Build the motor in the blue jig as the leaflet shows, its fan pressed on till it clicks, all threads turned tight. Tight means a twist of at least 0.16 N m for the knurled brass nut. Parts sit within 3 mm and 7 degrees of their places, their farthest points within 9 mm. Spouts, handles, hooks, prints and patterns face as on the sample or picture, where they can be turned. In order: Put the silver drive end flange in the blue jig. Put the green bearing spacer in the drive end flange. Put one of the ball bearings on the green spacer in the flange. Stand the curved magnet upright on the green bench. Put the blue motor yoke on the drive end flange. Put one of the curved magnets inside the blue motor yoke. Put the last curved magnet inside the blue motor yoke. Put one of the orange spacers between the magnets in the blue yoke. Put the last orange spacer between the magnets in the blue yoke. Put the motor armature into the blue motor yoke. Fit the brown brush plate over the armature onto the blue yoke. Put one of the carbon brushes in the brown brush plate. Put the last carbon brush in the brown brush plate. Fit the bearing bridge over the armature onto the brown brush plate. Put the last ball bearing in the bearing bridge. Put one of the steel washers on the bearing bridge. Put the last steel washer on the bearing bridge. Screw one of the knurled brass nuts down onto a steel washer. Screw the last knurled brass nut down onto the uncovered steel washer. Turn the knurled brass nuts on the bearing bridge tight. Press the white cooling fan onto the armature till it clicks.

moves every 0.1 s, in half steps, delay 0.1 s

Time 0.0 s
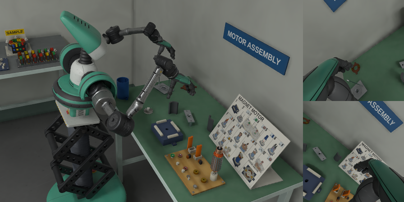C533 R542703583500600500589500545096t515488623i521606624m504606625r487607622l472604602e475716535 L528712694500600500411500455096t515512623i521394624m504394625r487393622l472396602e449693739

hold
B498503504
B492511513
R496498503 B485521525
B478530536
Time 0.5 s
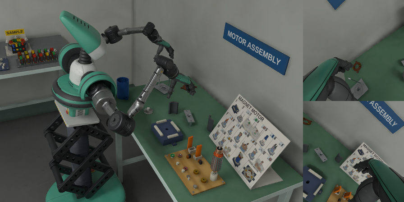C533 R542705587499600500588501547096t515488623i521606624m504606625r487607622l472604602e475716537 L525712698499600500412499453096t515512623i521394624m504394625r487393622l472396602e445693741

L485494509 B473536543
B471538546
B473536544
B477530538
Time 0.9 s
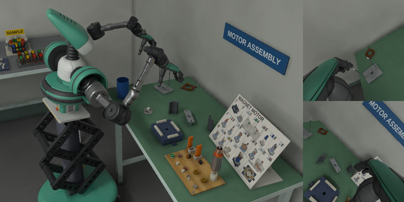C533 R529703614500600499581500558096t515488623i521606624m504606625r487607622l472604602e471716554 L498712722500600499419500442096t515512623i521394624m504394625r487393622l472396602e417693753

B482523529
B490513517
hold
hold
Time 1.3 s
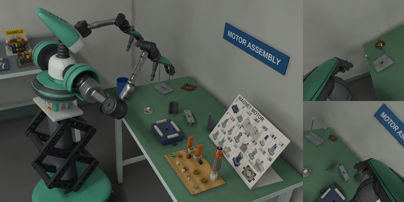C533 R520703628501600499577500564096t515488623i521606624m504606625r487607622l472604602e467716565 L481711733500600499423500436096t515512623i521394624m504394625r487393622l472396602e395693759

hold
hold
hold
hold
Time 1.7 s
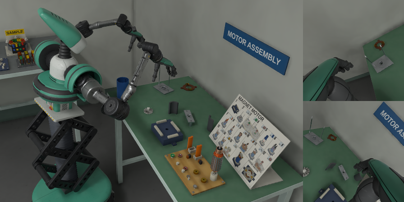C533 R522704627500600500577500564096t515488623i521606624m504606625r487607622l472604602e467716565 L484712732500600500423500436096t515512623i521394624m504394625r487393622l472396602e396693759

hold
hold
hold
Rt500497499i500504498m500501499
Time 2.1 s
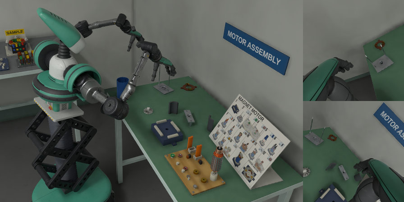C533 R522704627500600500577500564096t515488623i521606624m504606625r487607622l472604602e467716565 L483712733500600500423500436096t515512623i521394624m504394625r487393622l472396602e395693759

Rt500490495i500512494m500508496r500504498l500502499
Rt500482489i500518489m500513492r500512493l499507495
Rt501481486i500521484m500520486r500515490l499513490
Rt500486489i500516487m500514489r500515489l499514488
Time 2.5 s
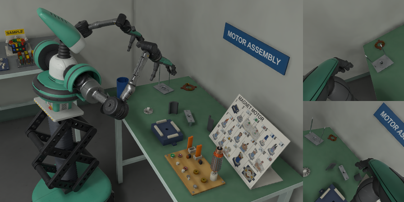C533 R522703627500600500577500564096t515474615i521618619m504617619r487615617l472608600e467716565 L483712733500600500423500436096t515512623i521394624m504394625r487393622l472396602e395693759

Rt497493494i500507492m500510492l498514486
Rt497497497i500503496r500509493
Rl499505494
Rt502502501i500496503m500497502r500497502l501497503
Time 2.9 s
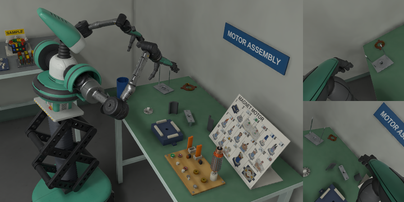C533 R522704627500600500577500564096t513464607i521629608m504630609r487629606l470624585e467716565 L483712733500600500423500436096t515512623i521394624m504394625r487393622l472396602e395693759

R500502510500496498500t502508506i500491508m500491507r500489509l502491509
R501506524499490494500t502512509i500489509m500488510r500488509l502490510
R501514547500482490500t501511508i500495504m500493506r500495504l501498502
R503518567499476486500t500507505i500495504m500495504r500497502l501498502
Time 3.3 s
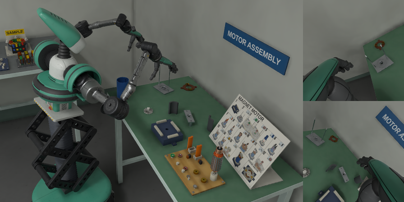C533 R522705631503600499573498568096t515473614i521620616m504620617r487619614l472615594e467716566 L483712733500600500423500436096t515512623i521394624m504394625r487393622l472396602e395693759

R504522581499472482500t500503502i500495502m500498500
R504524585499470482500t500493496i500498501m500498501l500500501
R504526585500468482500t500498499i500499501l500499501
R505526587500468482500t500504502i500501500
